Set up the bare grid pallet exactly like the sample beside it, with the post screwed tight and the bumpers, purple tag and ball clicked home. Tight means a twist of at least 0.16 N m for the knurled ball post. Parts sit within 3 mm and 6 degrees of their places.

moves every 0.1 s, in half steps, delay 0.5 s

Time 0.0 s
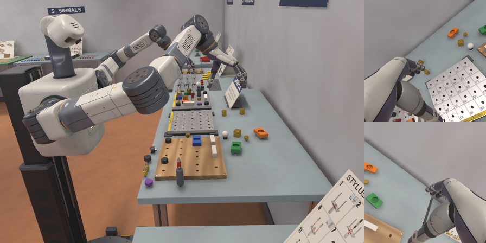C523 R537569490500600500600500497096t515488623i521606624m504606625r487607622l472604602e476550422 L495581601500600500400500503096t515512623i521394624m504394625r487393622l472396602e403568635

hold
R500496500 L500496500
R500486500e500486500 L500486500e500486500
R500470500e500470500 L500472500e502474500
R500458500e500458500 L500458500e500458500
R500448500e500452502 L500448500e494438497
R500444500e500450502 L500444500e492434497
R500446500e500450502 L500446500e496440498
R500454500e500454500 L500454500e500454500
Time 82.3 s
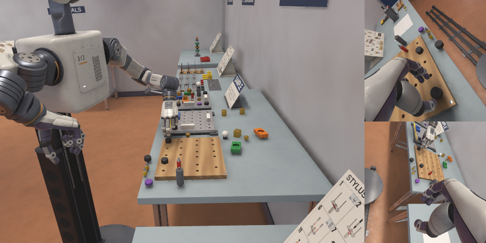C523 R422584405500600501554500584040t515520624i524574626m506574625r490540566l478539559e332527391 L477635539500600501503499600044t515483624i524424626m506423626r490460566l479460559e440590633

Li500499500m500499500r501500500
Li500504501m500504501
Li500511501m500512500
Lt500499500i500503500m500503500r499500500
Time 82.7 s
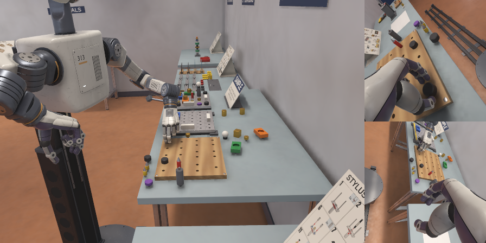C523 R422584405500600500554500584040t515520624i524574626m506574625r490540566l478539559e332526391 L477644539500600501503499600033t515476624i524428625m506428625r490460566l479460559e437593631

Lt500489499i499502499m500502499r499500499l500499499
Lt501478495i499506497m500505496r500500497l500499498
Lt503470490i498513495m499512494l501500497
Lt503472490i498515495m499514494r500500497l501499497
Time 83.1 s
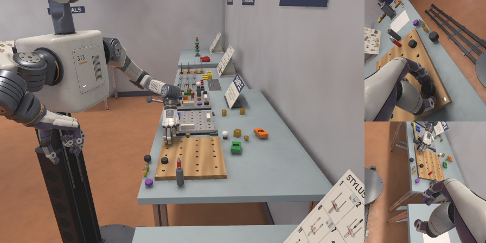C523 R422584405500600500554500584040t515520624i524574626m506574625r490540566l478539559e332526391 L477644539500600501503499600030t515478624i524433626m506433626r491460566l479461559e437593631

Li498515495r500500497
Lr500500497l500500498
Lr500500497l500500498
Lr500500497l500500498
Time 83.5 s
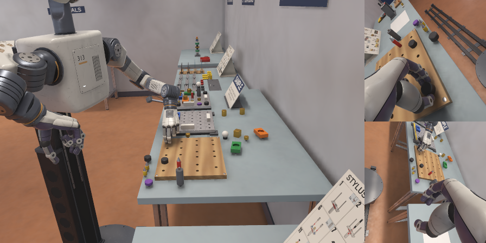C523 R422584405500600500554500584040t515520624i524574626m506574625r490540566l478539559e332526391 L477644539500600501503499600023t515471624i524434625m506434624r490460564l479461557e437593631

hold
L500488500r500499498l500499498
L500470500
L514454508500496500500
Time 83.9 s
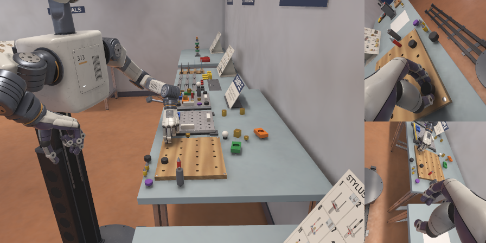C523 R422584405500600500554500584040t515520624i524574626m506574625r490540566l478539559e332526391 L477644539500600501503499600022t515471624i523434625m506435624r490460560l479460554e437593631

L536448520500488500500t503472489m500513495r499499499l500499499
L561454535500482500500
L580466546498478498500
L591478552498474498500r500498499
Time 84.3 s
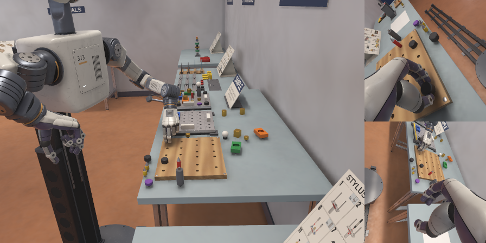C523 R422584405500600500554500584040t515520624i524574626m506574625r490540566l478539559e332526391 L477641539500600500503500600022t515471624i523434625m506435624r491459557l478459552e437592632

L594486556500472500500
L596490558500472500500
L598494555500472500500e511502496
L596500556500472498500
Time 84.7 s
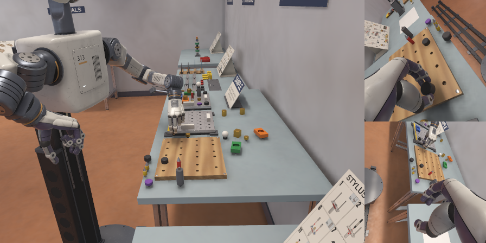C523 R422584405500600501554500584040t515520624i524574626m506574625r490540566l478539559e332526391 L488632546500600500492500600022t515471624i524434625m506434624r490459557l478458551e440586635

L596504556500472498500
L587514551500474498500
L573524542500478500500
L548532528500486500500
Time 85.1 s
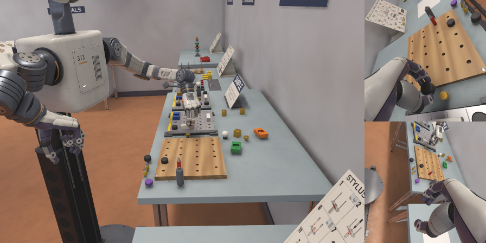C523 R422584405500600501554500584040t515520624i524574626m506574625r490540566l478539559e332526391 L507630557500600499472501596022t515471624i524434625m506434624r490457556l478458551e443583636

L523532512
L505526503500498498500
hold
hold
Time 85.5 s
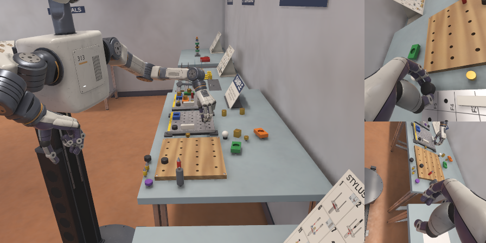C523 R422584405500600500554500584040t515520624i524574626m506574625r490540566l478539559e332527391 L525633568500600499456501590022t515471624i524434625m506434624r490457556l478458551e446586633

hold
hold
L500502502
L501504504502500502500
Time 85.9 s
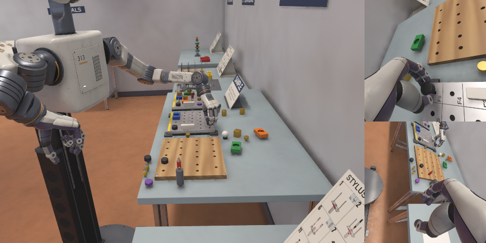C523 R422584405500600500554500584040t515520624i524574626m506574625r490540566l478539559e332527391 L527638570501600498453502588022t515471624i524434625m506434624r490457556l478458551e446588631

L501508504
L500510502
L498512500
L498512500
L500512500
L500514500
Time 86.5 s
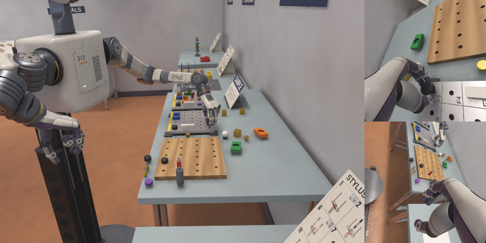C523 R422584405500600500554500584040t515520624i524574626m506574625r490540566l478539559e332527391 L528638570500600499453501588022t515471624i524434625m506434624r490457556l478458551e447588631

L500512500
L500512500
L500514500
L500518500
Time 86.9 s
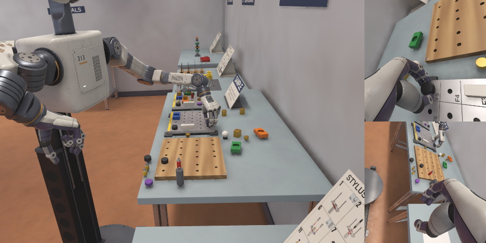C523 R422584405500600500554500584040t515520624i524574626m506574625r490540566l478539559e332527391 L527641570500600499453501588022t515471624i524434625m506434624r490457556l478458551e446589630

L500522500
L500526500
L500530500
Li498513496
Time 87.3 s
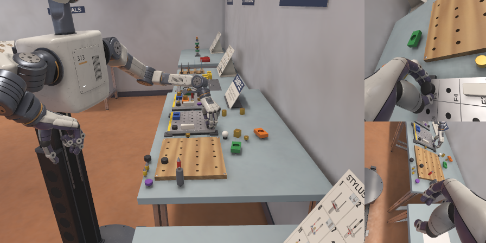C523 R422584405500600500554500584040t515520624i524574626m506574625r490540566l478539559e332526391 L527642570501600499453501588022t515471624i524434625m506434624r490457556l478458551e446590630

L502504502
hold
hold
hold
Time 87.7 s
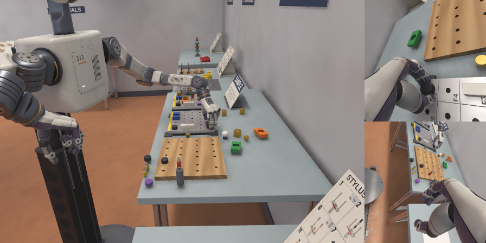C523 R421584405500600501554499584040t515520624i524574626m506574625r490540566l478539559e332526391 L527643570501600499453501588022t515471623i524434625m506435624r490457556l478458551e446590630

hold
hold
L500504500t501482495i499508498m500508497
L500502500t500497500i500501500m500501500
